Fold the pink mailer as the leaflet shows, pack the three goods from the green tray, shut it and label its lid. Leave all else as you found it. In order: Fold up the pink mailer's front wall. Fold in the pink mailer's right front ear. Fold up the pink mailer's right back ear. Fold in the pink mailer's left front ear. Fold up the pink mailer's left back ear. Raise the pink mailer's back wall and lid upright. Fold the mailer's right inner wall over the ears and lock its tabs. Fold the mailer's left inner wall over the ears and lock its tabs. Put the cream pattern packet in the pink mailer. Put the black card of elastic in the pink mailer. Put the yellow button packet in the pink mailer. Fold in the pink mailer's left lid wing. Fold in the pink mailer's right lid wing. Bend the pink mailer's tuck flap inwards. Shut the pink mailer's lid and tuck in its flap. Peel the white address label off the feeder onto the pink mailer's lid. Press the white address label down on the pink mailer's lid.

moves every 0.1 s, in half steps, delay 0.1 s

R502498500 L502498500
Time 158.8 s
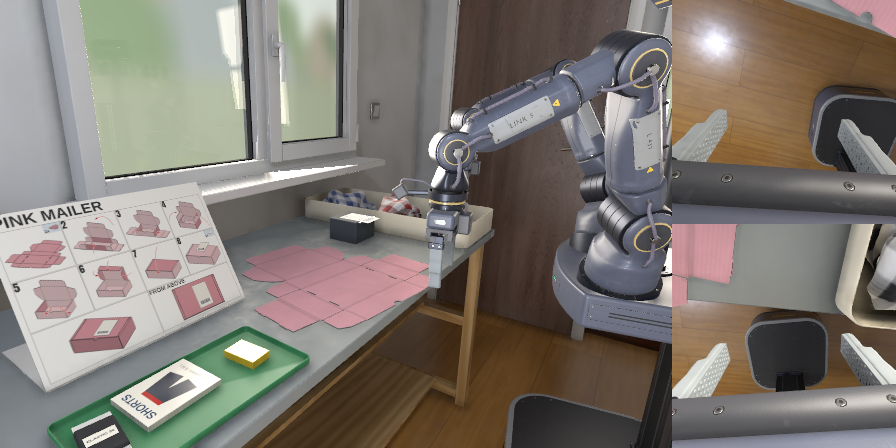C516 R589568547500600500542500591110e659481567 L550577435500600500542500591110e620482434

B500502499
B501508497
B503517494
B505526491
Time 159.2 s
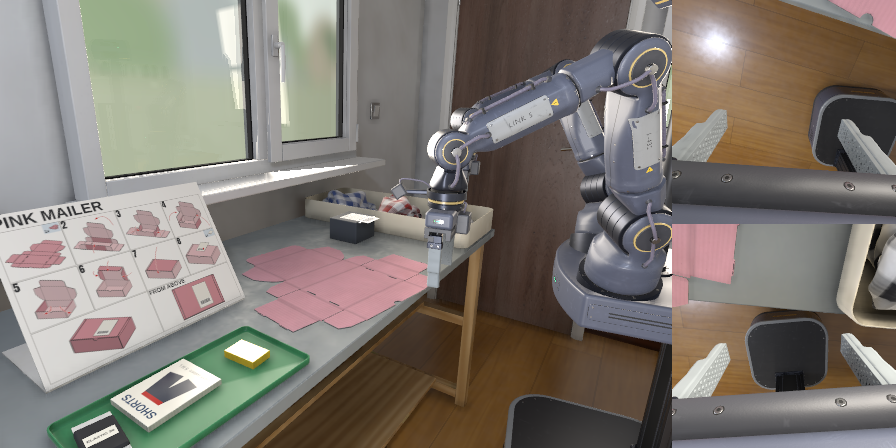C516 R588568546500600500542500591110e659482566 L548576434500600500542500591110e619482433

R500500498 B507534487
B508541484
B509547483
B510553481
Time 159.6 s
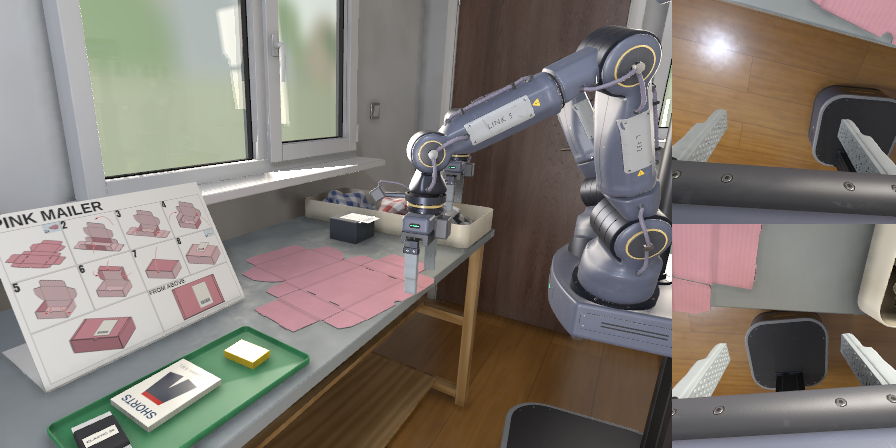C516 R581568537500600500546500589110e653482556 L537577427500600500546500589110e608482424

B511558478
B512564476
B513566476
B513569474
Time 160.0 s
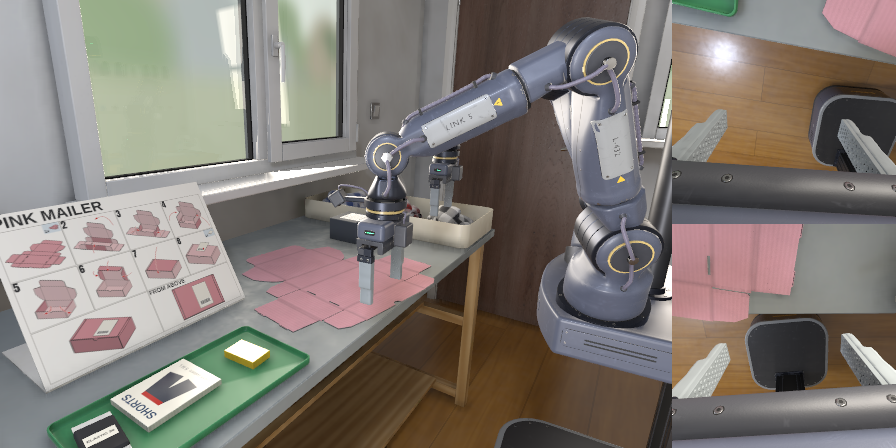C516 R568568523500600500552500586110e642482538 L517577416500600500552500586110e589482409

B514572473
B514571473
B514570474
B514570474
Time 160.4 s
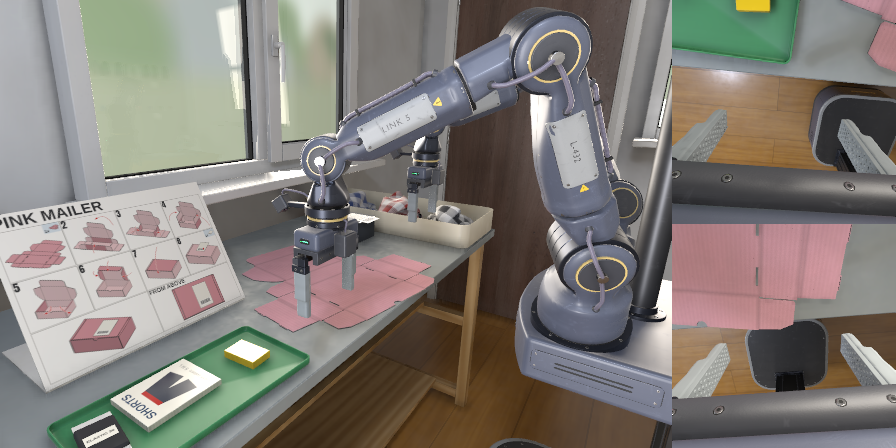C516 R553568508500600500558500581110e628482518 L493577406500600500558500581110e565482393

B513565476
B512562477
B511557478
B510553480
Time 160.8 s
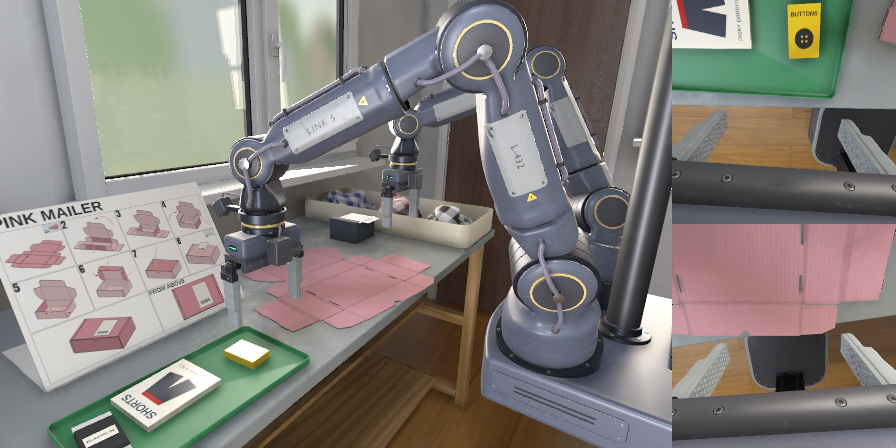C516 R537568495500600500564500577110e612481499 L470577397500600500564500577110e540482379

B509547483
B507539486
B506531488
B504524491
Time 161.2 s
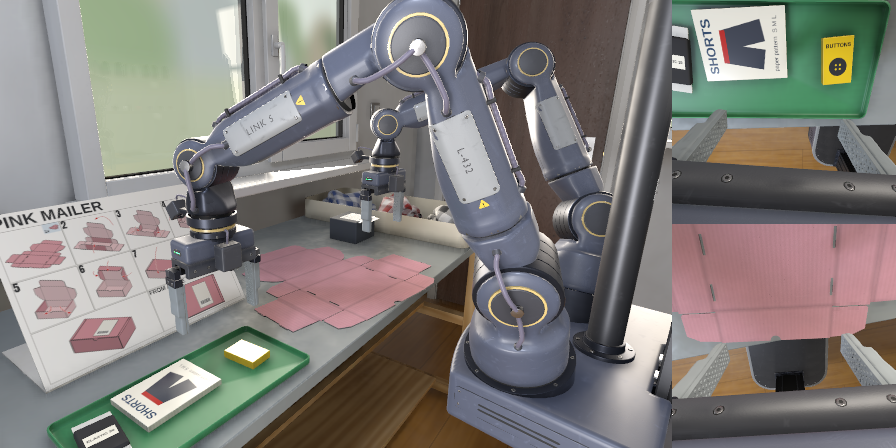C516 R526568487500600500567500574110e601481486 L455577392500600500568500574110e522482371

B503516494
hold
hold
hold
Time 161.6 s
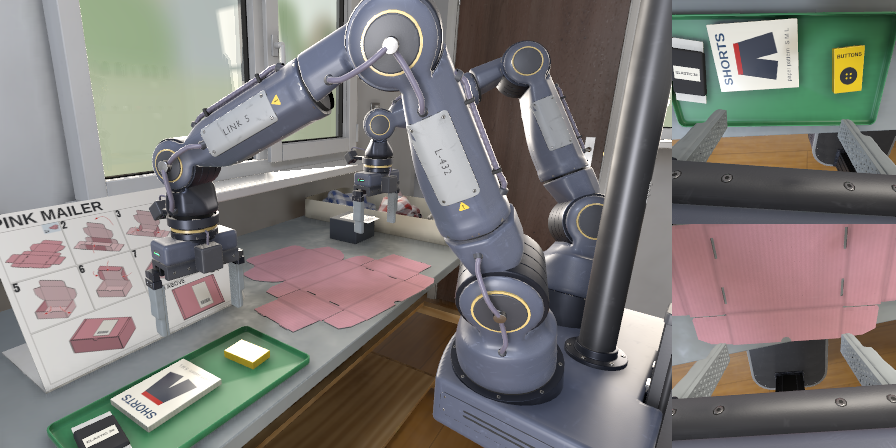C516 R523568485500600500569500573110e596481482 L450577391500600500569500573110e516482368

hold
hold
hold
hold
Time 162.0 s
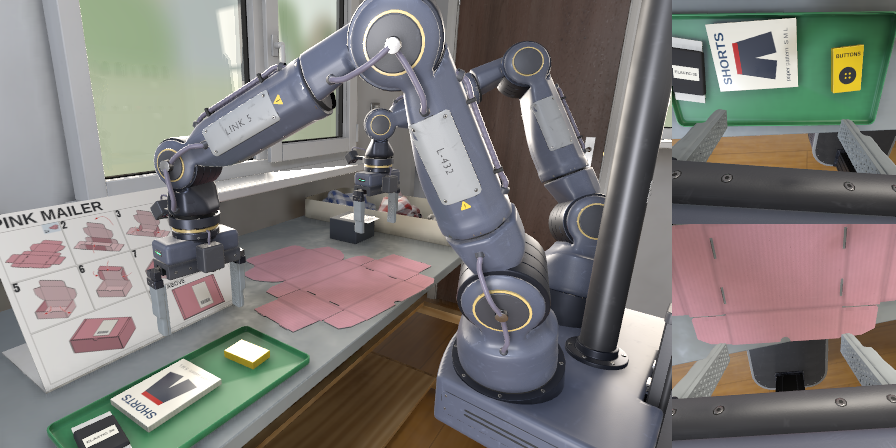C516 R523568485500600500569500573110e596481482 L450577391500600500569500573110e516482368

R513498505500486500480 L514494529500514500480
R525496509500470500500 L526490562500532500500
R538496514500456500500 L538486593500546500500
R544496515500446500500 L545484609500554500500
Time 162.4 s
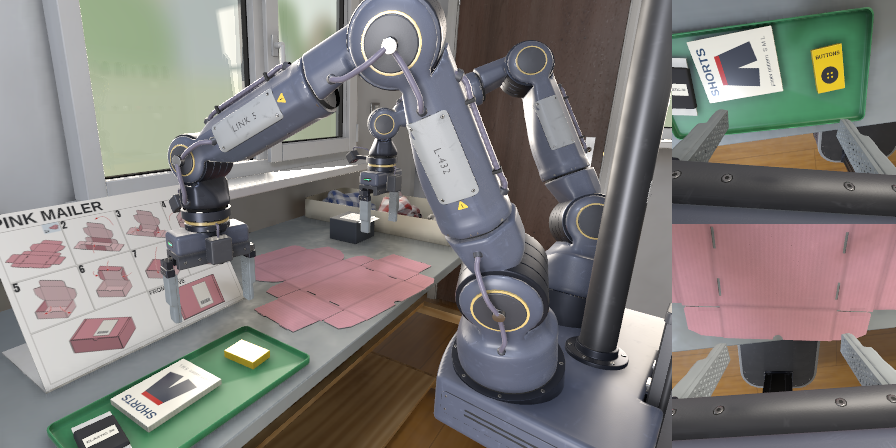C516 R526568486500600500557500582103e598481483 L453576400500600500579500562100e516482369

R546494515500442500500 L548484616500560500500
R546494515500442500500 L548482616500560500500
R546494515500442500500 L548482618500560500500
R547496518500442500500 L549484620502560500500
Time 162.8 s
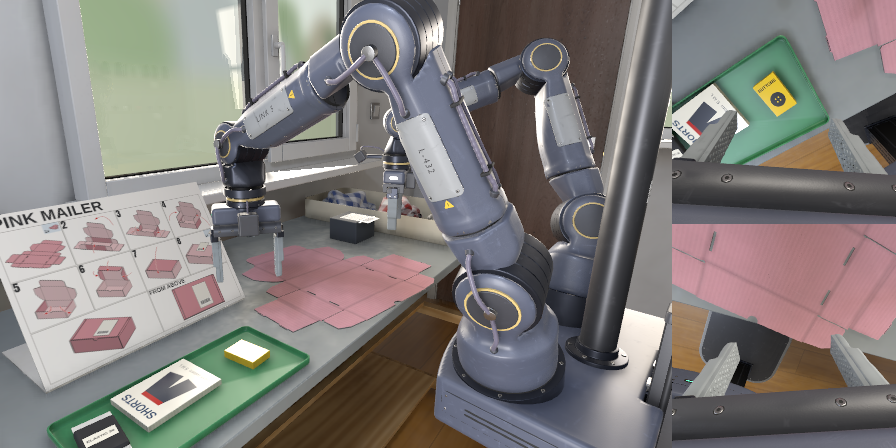C516 R535567490500600500518500598090e607480486 L463572425500600500597500523090e515482374

R545496517500442500500 L548484616502558500500
R546494515500442500500 L548484616500558500500
R546494515500440500500 L547482620500560500500
R546496515500442500500 L548484618500560500500
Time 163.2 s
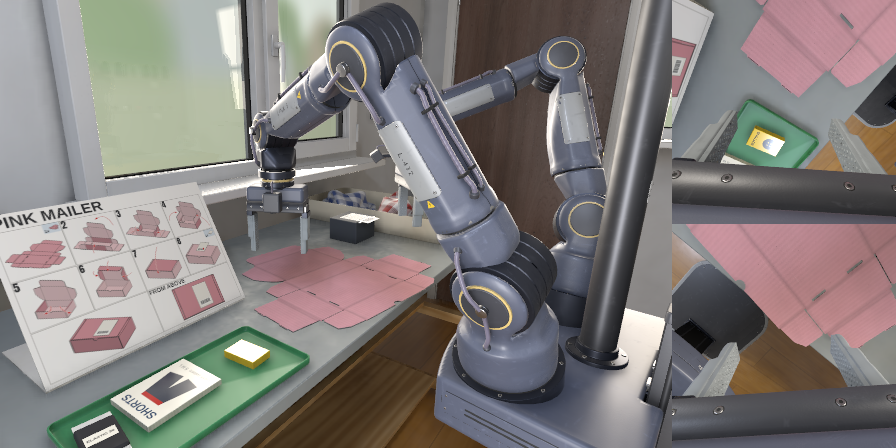C516 R544566493499600500476500597090e616478487 L473569450500600499598500479090e511484385

R546496515500442498500 L548484618502560500500
R544494515500444498500 L546484613502558500500
R538494512500450500500 L539486598502550500500
R531496510500462500500 L530490573500538500500
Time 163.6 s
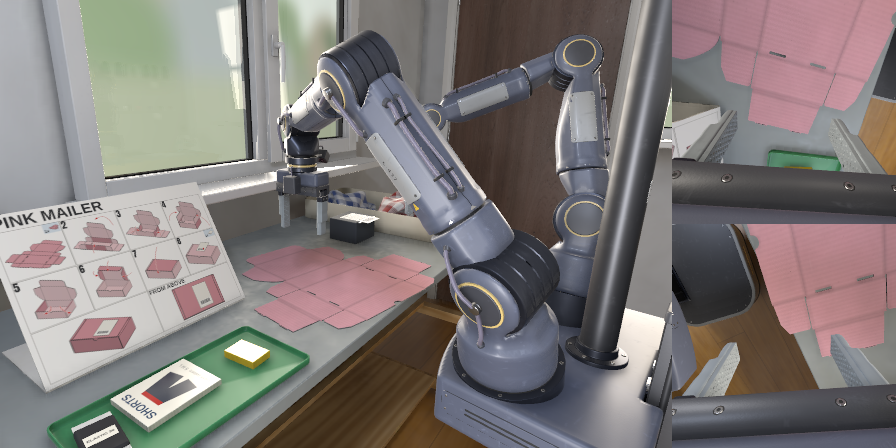C516 R553565497500600500439500579090e625478486 L482566475500600500580500440090e507489400

R518498504500478500500 L518494542500522500500
hold
L500498498502500500500
R500498498
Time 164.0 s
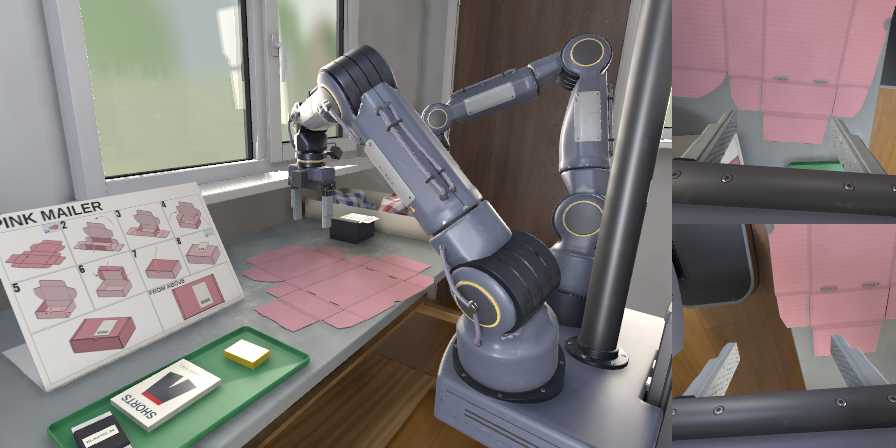C516 R557565498500600500429500570090e628477485 L485565482500600499571500430090e507493409

hold
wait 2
R502498498 L501498496
hold
hold
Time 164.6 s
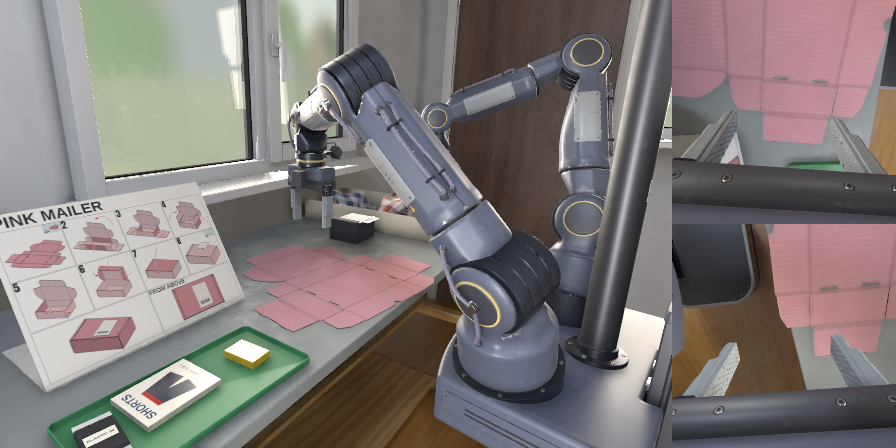C516 R557565498500600500429500570090e628477485 L485565482500600500571500430090e507493408

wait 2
R500508498e498510502 L500506498e498512502
R500522498e498524502 L500522498e498528502
R500538498e498538502 L500540498e498542502
R500550498e497544504 L502550500e497546504
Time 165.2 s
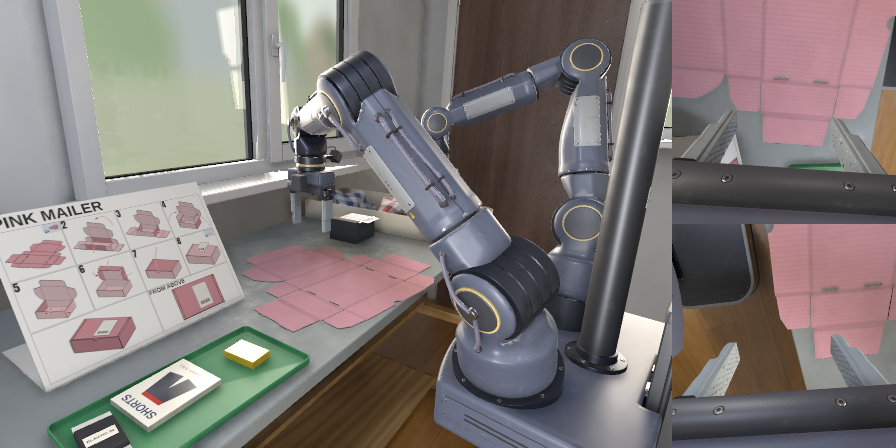C516 R557568498500600500429500570090e628480485 L485568482500600500571500430090e507495408

R502552498e495544503 L502550498e497546504
R502546498e498542502 L502546498e500544502
R500540498e500542500 L502540498e500542502
R500538498e500542500 L502538498e500544502
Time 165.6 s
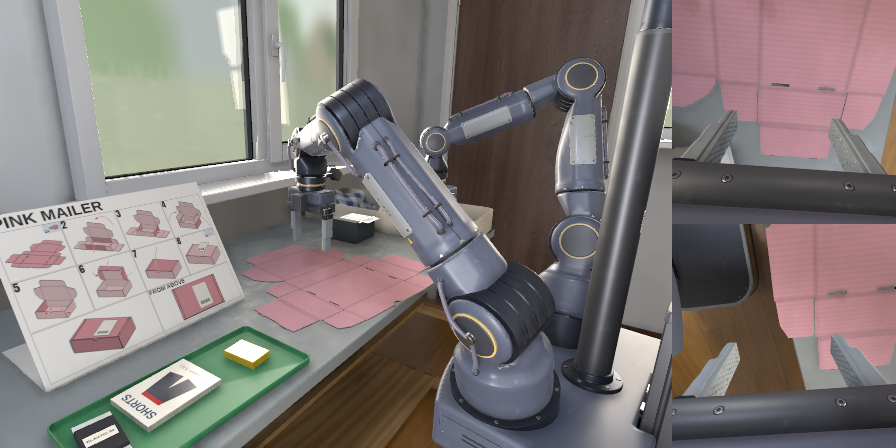C516 R557579498500600500429500570090e628489486 L485579482500600500571500430090e506504408

R500538500e500544500 L500538498e500544502
R500530500e502542498 L500530498e500542500
R502516498e502530498 L502516498e502530500
hold
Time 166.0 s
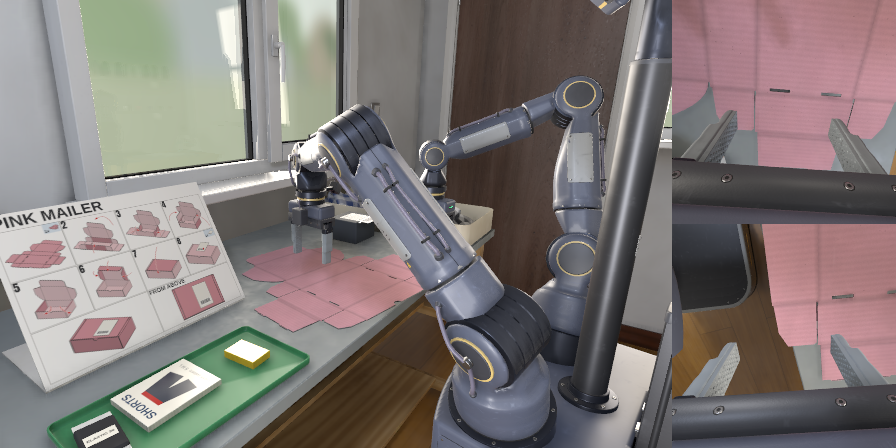C516 R556587498500600500429500570090e628498485 L485587482500600500571500430090e507513408

hold
hold
R500502498
R500502498500500500460
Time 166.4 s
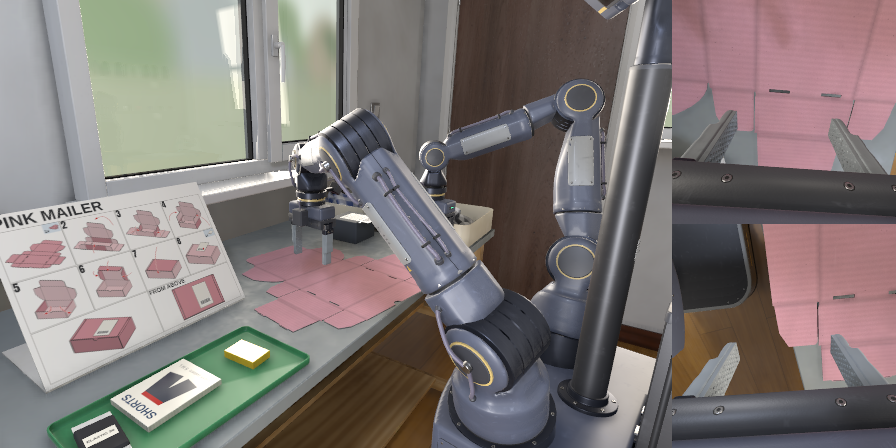C516 R557587498500600500429500570090e629499485 L485587482500600500571500430090e507515408

R496506487500500500460 L507516516
R489512473500500500460 L514538540
R480522457 L520564553
R474528446500498500460 L521578555
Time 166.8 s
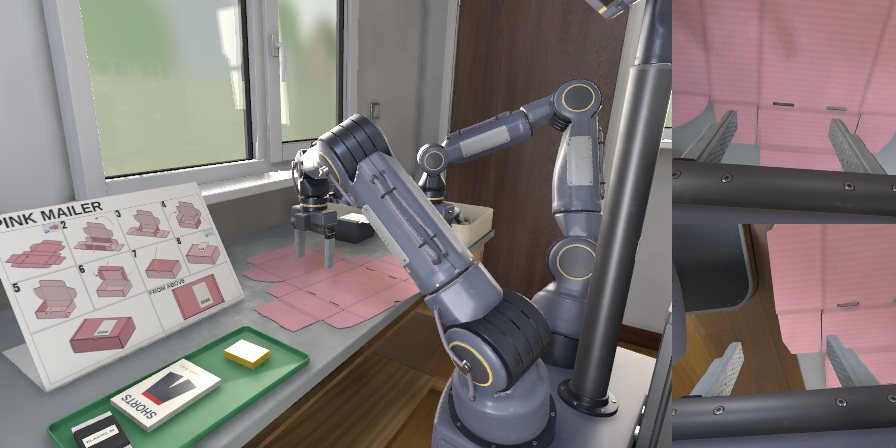C516 R555589494500600500429500570074e627499486 L487592487500600500571500430090e506517412

R473532440500498500460 L516578540
R473536440500500500460 L510568522
R476544446500500500460 L505550507
R480552455500500500460 L504534501
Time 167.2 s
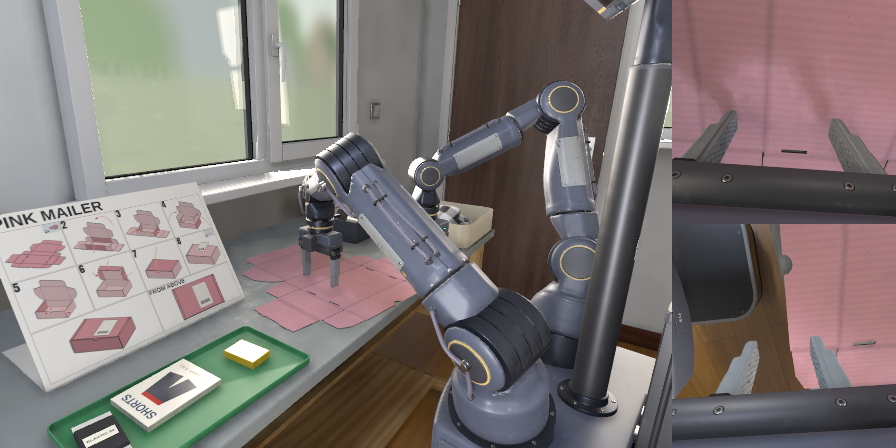C516 R549596482500600500428500570044e619500487 L490608495500600500571500430090e505524421

R487552471500500502463 L502522498
R493548484 L502520498
R497532493 L502522498
hold
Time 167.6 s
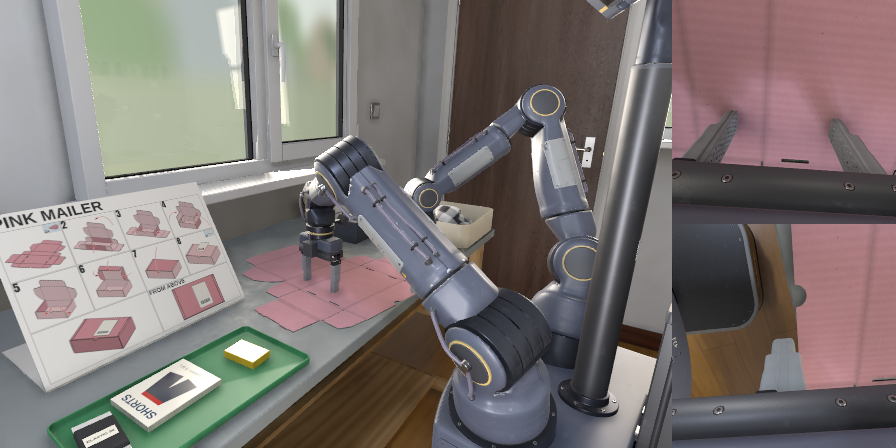C516 R547607477500600500428500570000e610502489 L490610495500600500571500430090e505526423

R500500500
hold
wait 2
R499512504
R494522507
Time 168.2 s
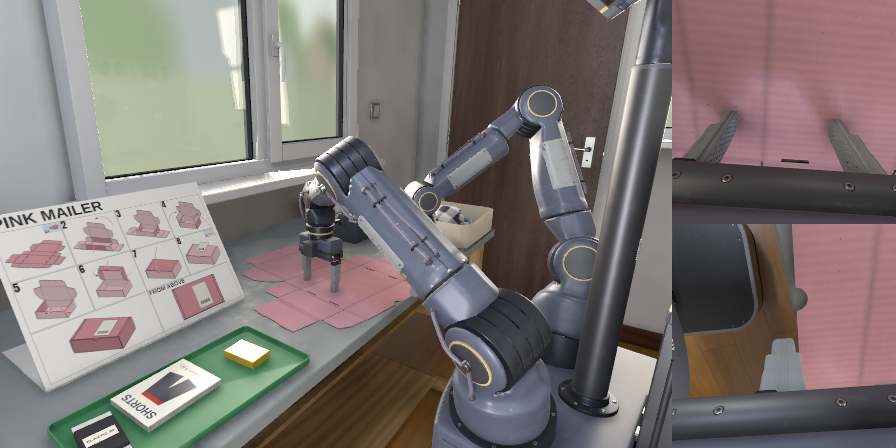C516 R546608477500600500428500570000e608503489 L490610495500600500571500430090e505526423

R492518511
R489504512504502501500
R492488509512500511500
R490478508522500523500
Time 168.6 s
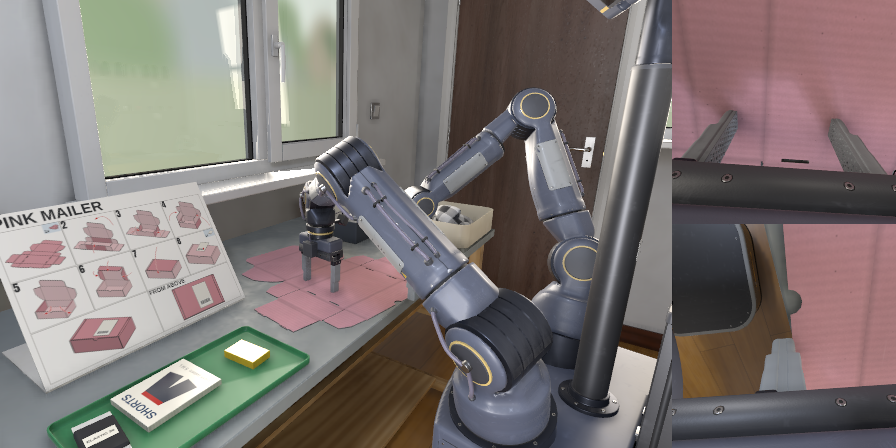C516 R546611478500600501429499570000e606504490 L490610495500600500572500430090e505526423

R488466510527500530500
R485464511527500530500
R481462514523500525500
R476462520517500518500
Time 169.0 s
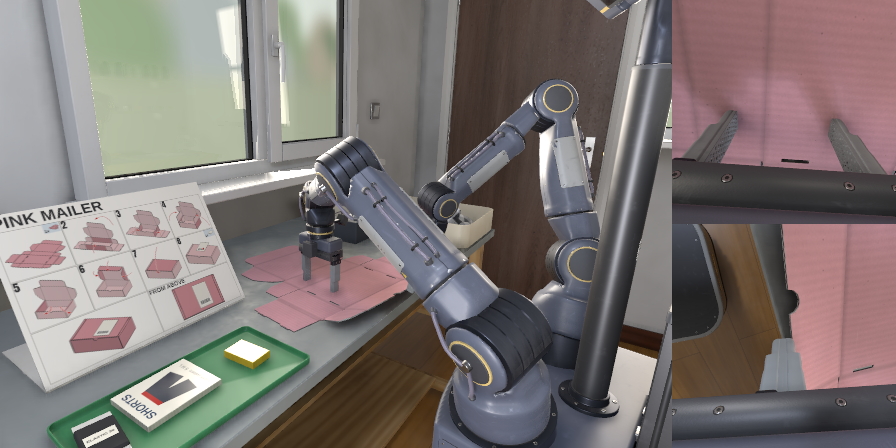C516 R544605480482597518431474568000e613499484 L490610495500600500572500431089e505526423

R466464526510500512500
R458468534503500507500
R453478540495500497500
R455490542488500489500
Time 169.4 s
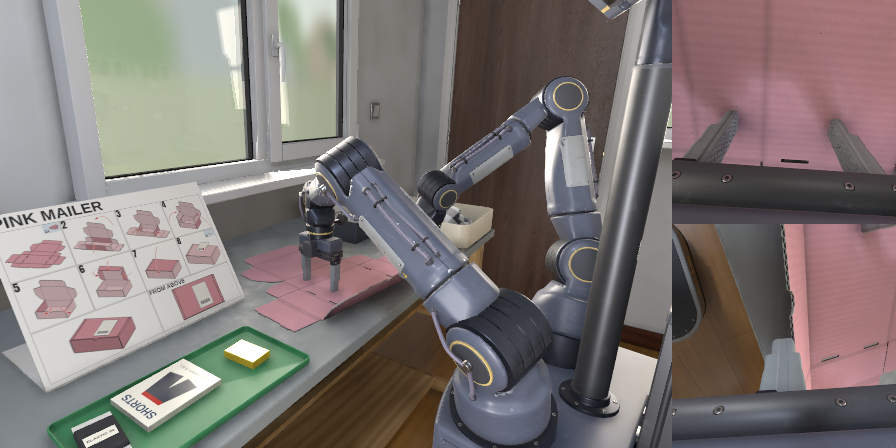C516 R539598485477595523433468566000e616498482 L490610495500600500572500431089e504526423

R460496539484500487500
R464500536485500485500 L503522496
R467510534485500483500
R469518533483500482500
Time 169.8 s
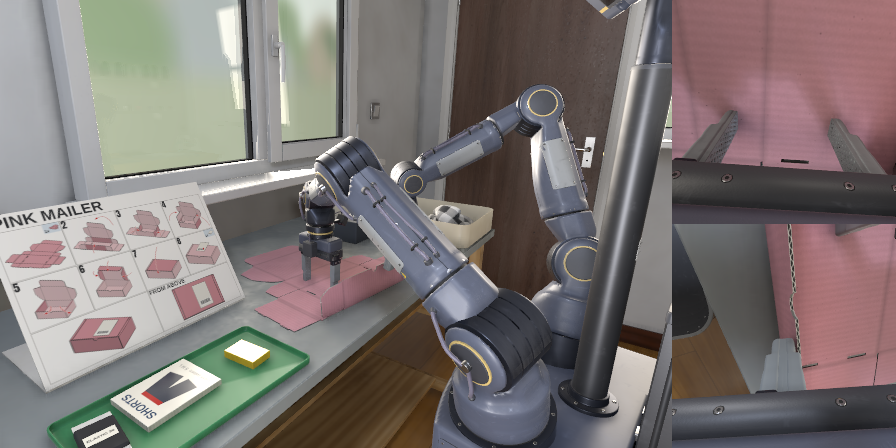C516 R531597492488599512430483569000e608502488 L490610495500600500572500431089e505526423

R472526529483500484500
R479528524485500485500
R487520514490500490500
R497510505
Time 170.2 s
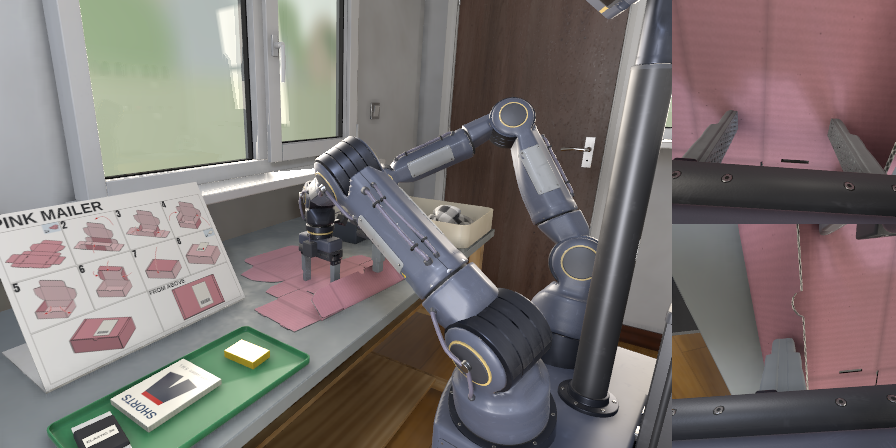C516 R526601497499600501428499570000e598509494 L490610495500600500572500431089e505526423

hold
hold
hold
hold
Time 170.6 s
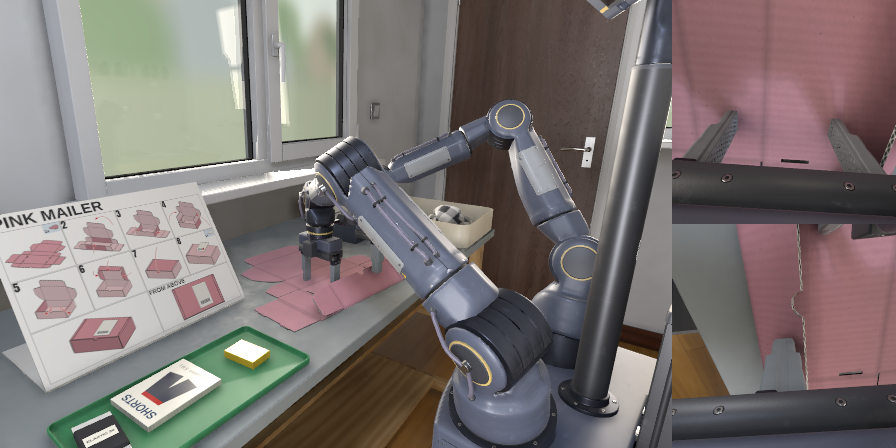C516 R525601498500600500428500570000e596510495 L490610495500600500572500431089e505526423

hold
R524494482
R552486464502500500500
R588490461511500508500
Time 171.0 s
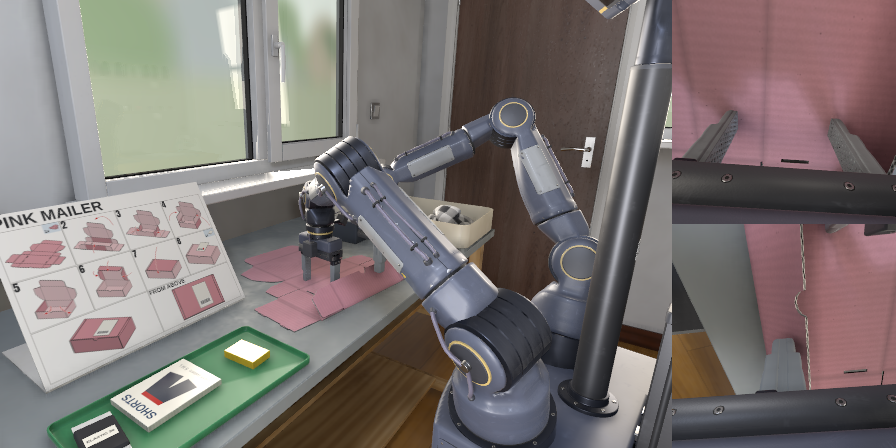C516 R528600495500600500429500570000e598509495 L490610495500600500572500431089e505526423

R611502477519500518500
R612518521525498526500
R591532563527498528500
R572536588527498528500
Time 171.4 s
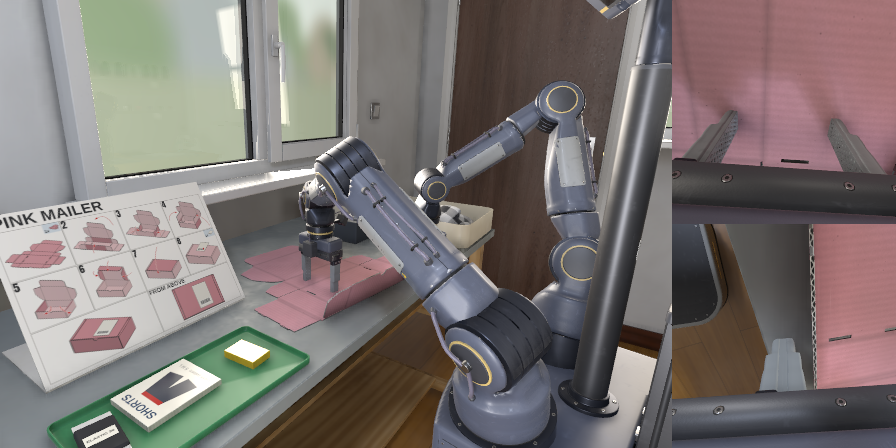C516 R549602496485598515430479568000e619500487 L490610495500600500572500431089e505526423

R550530584524498523500
R519518559514500513500
R491506537
R473496531500500500500
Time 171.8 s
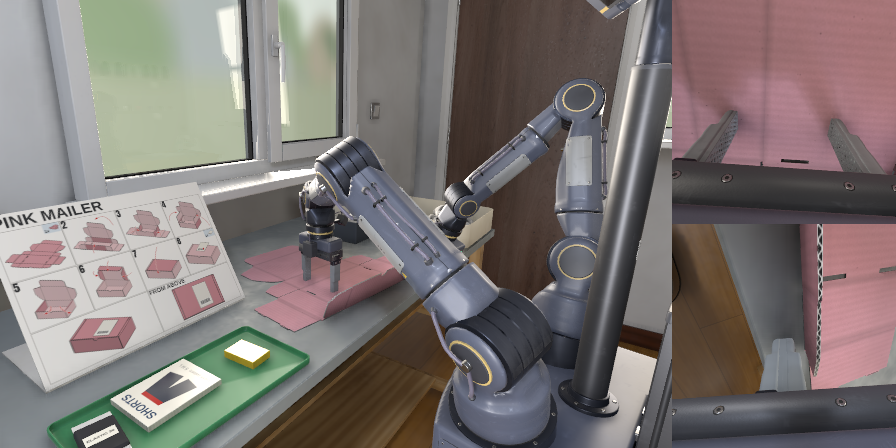C516 R557608510472592527433461563000e629499484 L490610495500600500572500431089e505526423

R469492533498500498500
R461488531497500495500
R452488527493500493500
R442486515491500492500
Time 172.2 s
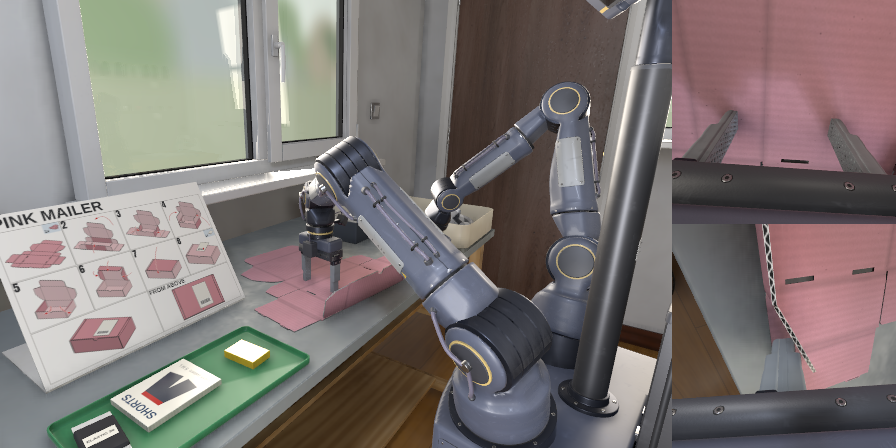C516 R550606517474593525432464564000e624501488 L490610495500600500572500431089e505526423

R437488499492500490500
R436488481490500488500
R441492470486500487500
R455496462485500485500
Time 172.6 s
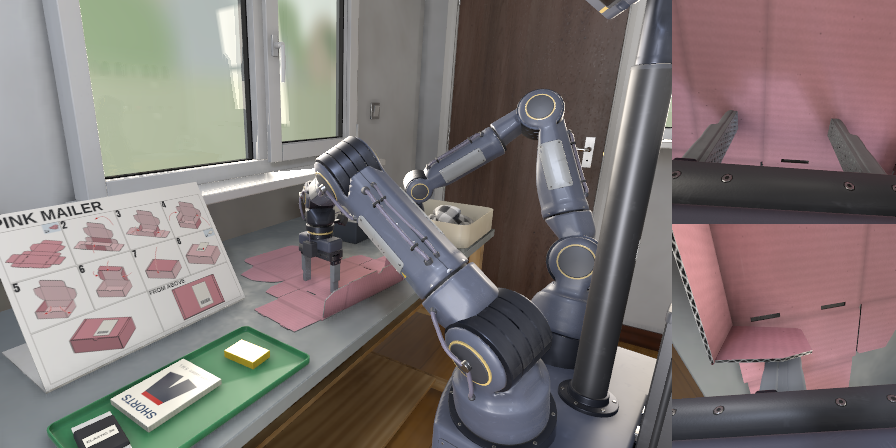C516 R537604516482597518430475567000e614504494 L490610495500600500572500431089e505526423

R466500456483500482500
R477504451483500482500
R488508447483500484500
R498512451488500487500
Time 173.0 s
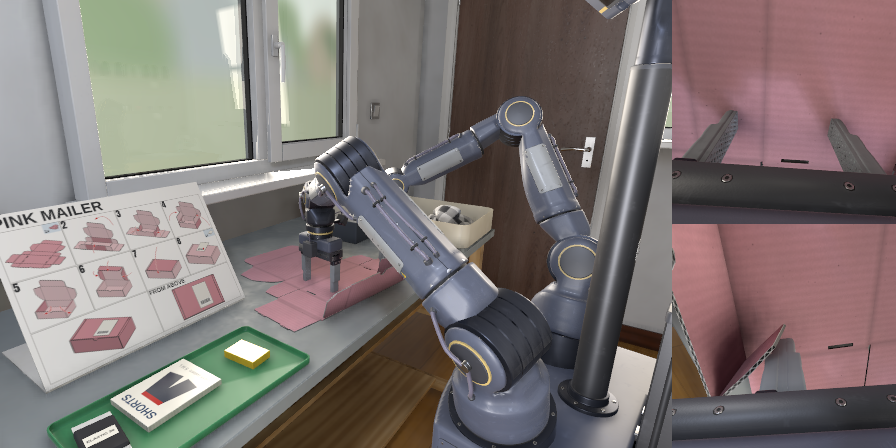C516 R530604507495600506428492569000e603508496 L490610495500600500572500431089e505526423

R504512458492500490500
R508510469
R508506481
hold
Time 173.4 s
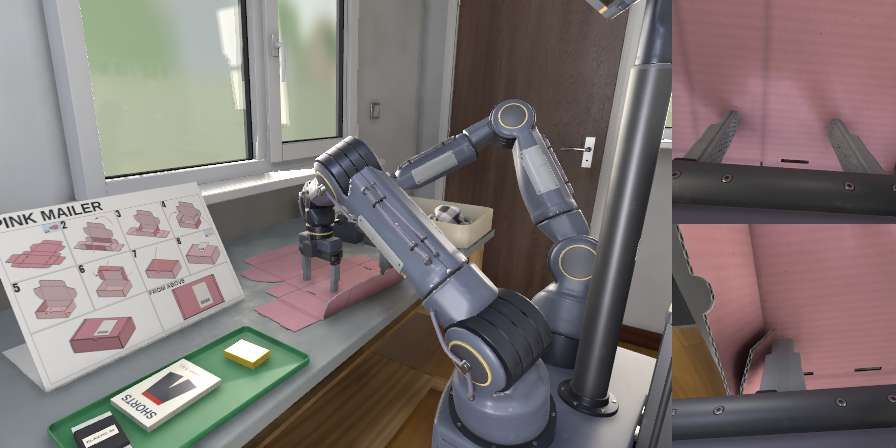C516 R531607499500600500427500569000e599509496 L490610495500600500572500431089e505526423

R498500502
R481490523500508500500
R464480548500518500500
R461476582500526500500
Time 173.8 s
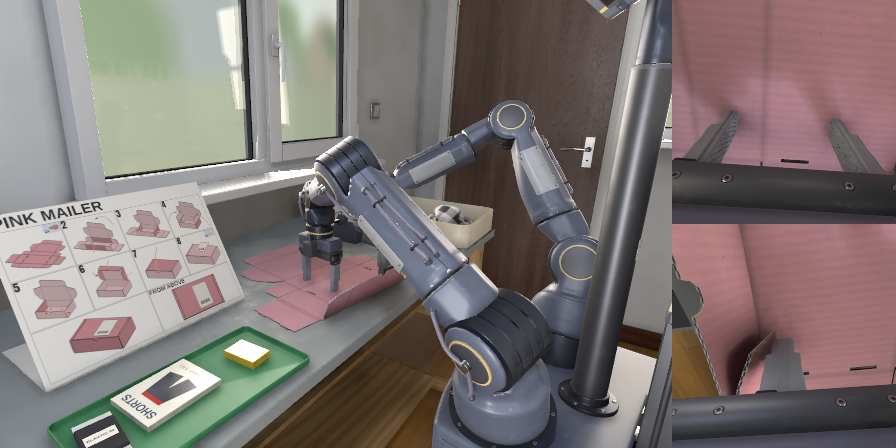C516 R529605502500600500430500572000e598510496 L490610495500600500572500431089e505526423

R472480611500532500500
R491488627500534500500
R507496628500532502500
R514502631502534502500
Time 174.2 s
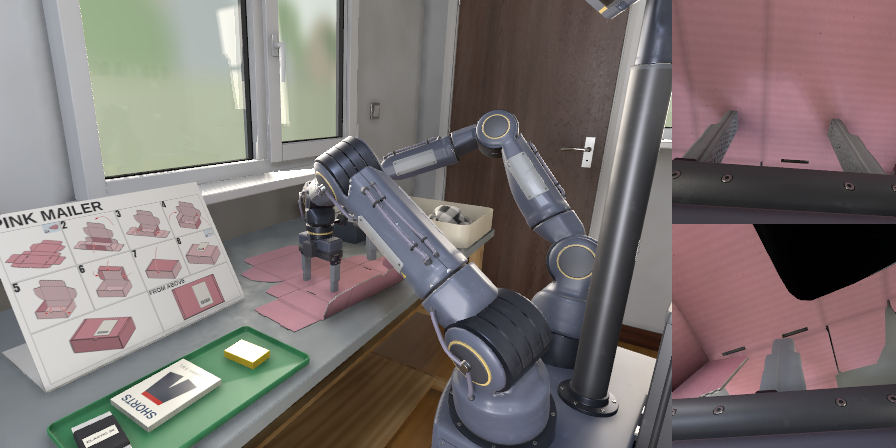C516 R524602525501600500448500585000e594515501 L490610495500600500572500431089e505526423

R516508624502534500500
R512524594500528500500
R508538561500522500500
R504530529502512500500
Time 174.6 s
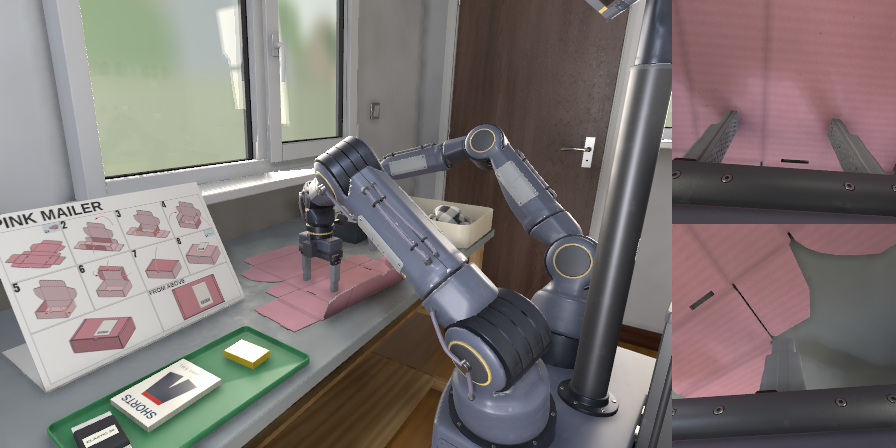C516 R527606548500600499468501595000e592524509 L490610495500600500572500431089e505526423

R500510508
hold
hold
hold
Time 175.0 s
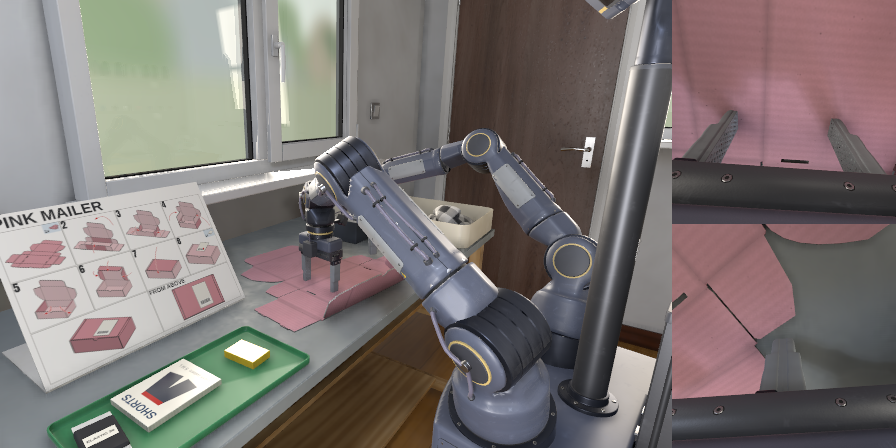C516 R527608550500600500472500596000e591526511 L490610495500600500572500431089e505526423

R499508496
R496516491
R492514488
R489502485498500502500
R490490488492500509500
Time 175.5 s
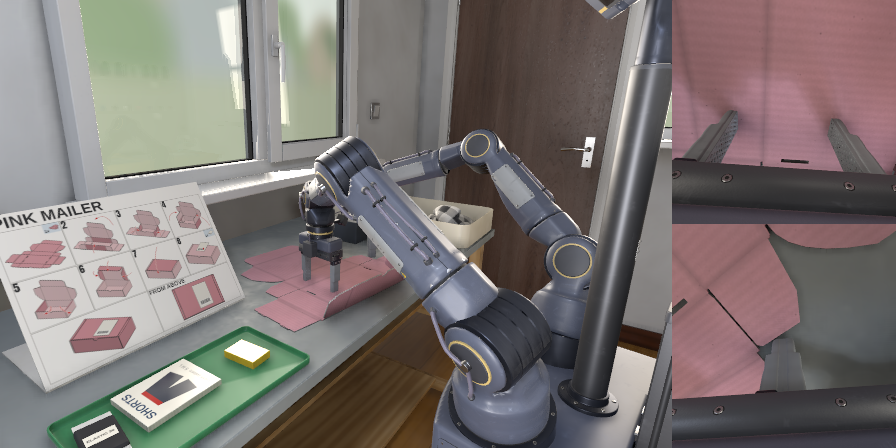C516 R526611549500600500471500596000e590527511 L490610495500600500572500431089e505526423

R490478488482500517500
R490470488478500520500
R487466485478500520500
R482466480482498517500
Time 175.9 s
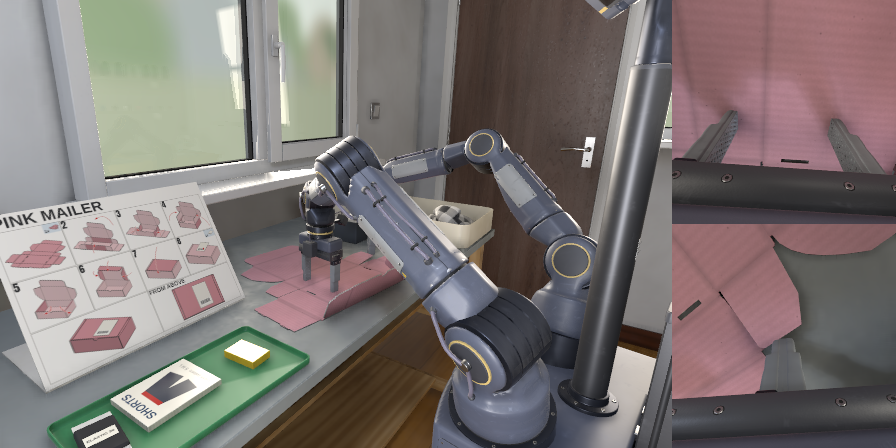C516 R525607548492599491472506596000e594527513 L490610495500600500572500431089e505526423

R477466475487496514500
R470468465494488511500
R463474460500478508500
R460480457508474502500
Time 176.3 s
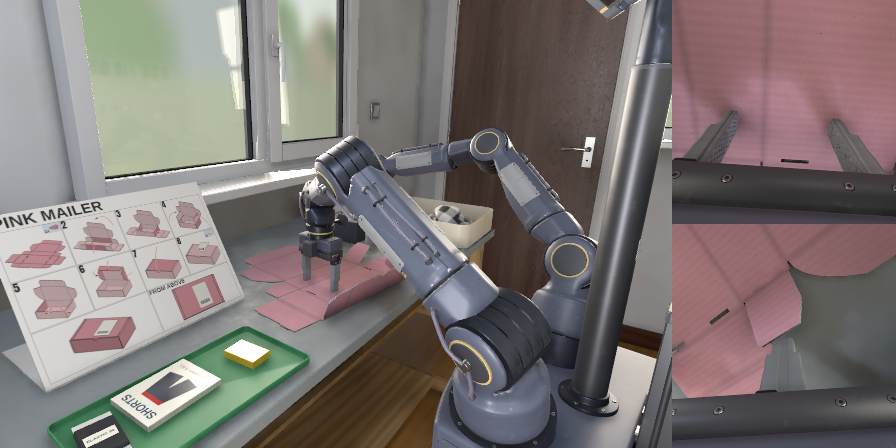C516 R522600545483597482467512594000e596526514 L490610495500600500572500431089e505526423

R462482458513472496500
R462490458516472493500
R463500460516472491500
R467512463516472491500
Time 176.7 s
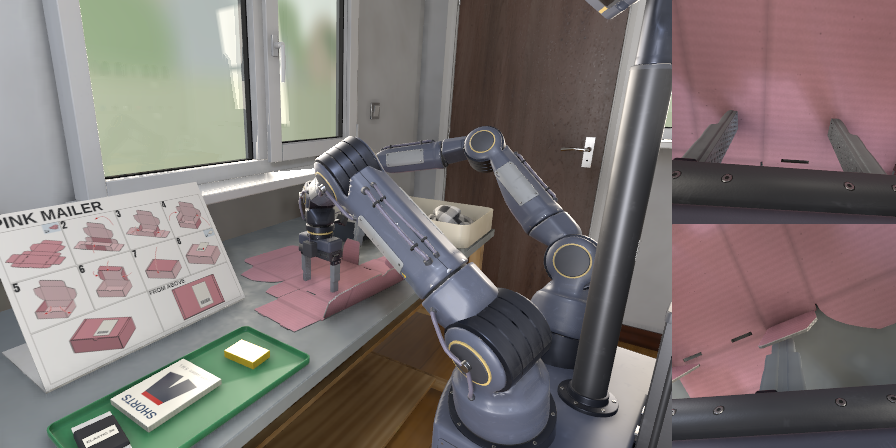C516 R514597536488598487449505586000e590525510 L490610495500600500572500431089e505526423

R468520465516472491500
R473530470515472489500
R478536475513474488500
R484540480507482493500
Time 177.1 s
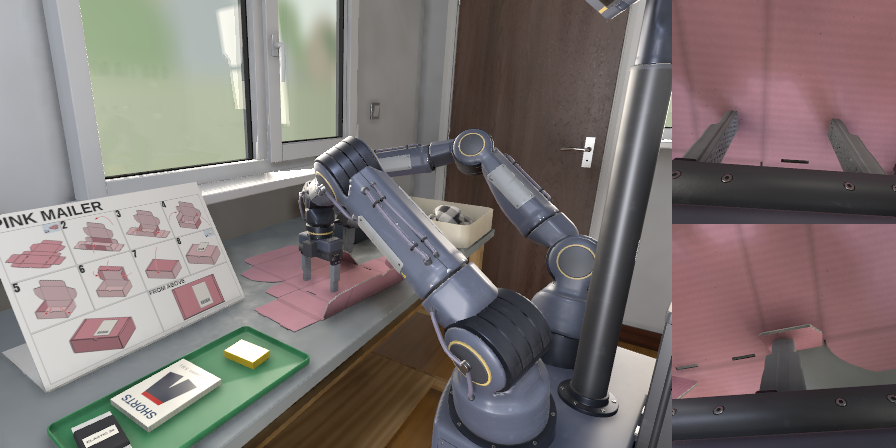C516 R507601529497600497433500574000e581527505 L490610495500600500572500431089e505526423

R488538487
R495524495
R501510496500502500540
R511496488500502500540
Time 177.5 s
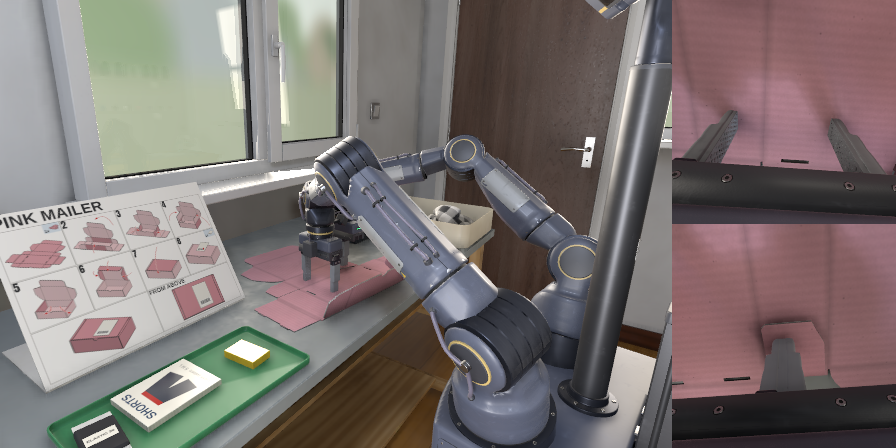C516 R504608526500600500427500569000e577530504 L490610495500600500572500431089e505526423

R520488473500500500540
R530480463500500500540
R536476454500500500540
R539482449500500500540
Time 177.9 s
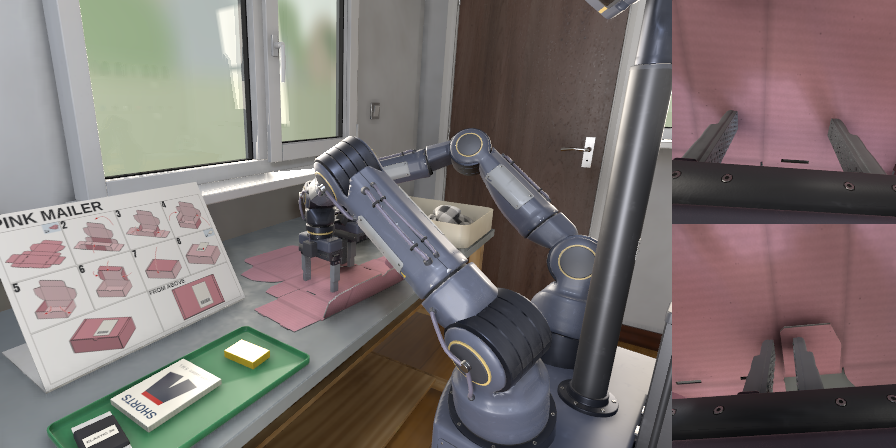C516 R508606522500600500428500569025e581525502 L490610495500600500572500431089e505526423

R539488447500500500540 L503520496
R539500447500500500540 L503508496
R537508450498500500530 L503490495
R528520465 L507464485
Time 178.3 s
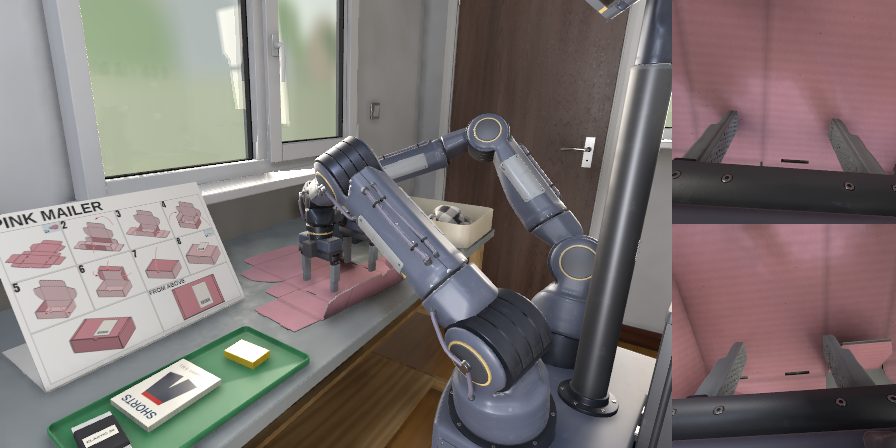C516 R516604511500600501428499569082e588517499 L490610495500600500572500431089e505526423

R517528479 L512434472502502500460
R508530491 L521420447500500500460
R503528496 L530420420502500500460
R502524500 L535434399507500506500
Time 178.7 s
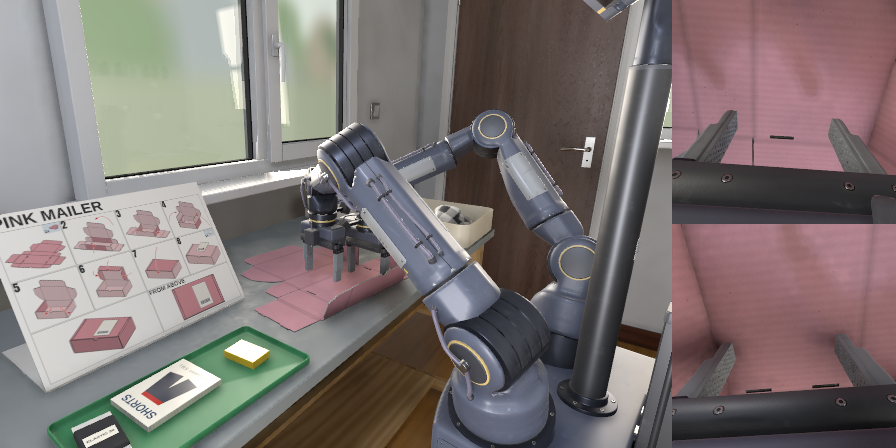C516 R520609506500600500428500569098e590515498 L492599489500600500571500430090e507518415

R502526500 L537448385512500513500
R502528500 L540470384515498517460
L542484382517498518460
L541498380518498520460
